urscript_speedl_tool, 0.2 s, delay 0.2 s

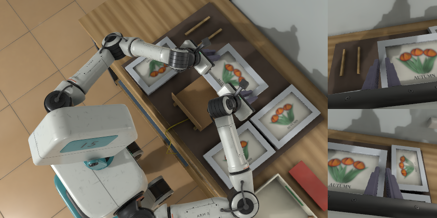R 258 1206 420, 54 75 39, 59 0 -81, 17. L 131 1207 590, 53 75 40, 61 0 -80, 17. Base. Camera 2160, -5 95 30, 100 5 0

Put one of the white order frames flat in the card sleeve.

speedl(in_tool([-0.152, -0.023, -0.128, 0.02, 0.15, -0.01]), a=5) # right
rq_move(255) # right
speedl(in_tool([-0.159, -0.020, -0.131, 0.02, 0.17, -0.02]), a=5) # left
rq_move(255) # left
set_base([0.000, 0.000, 0.00])
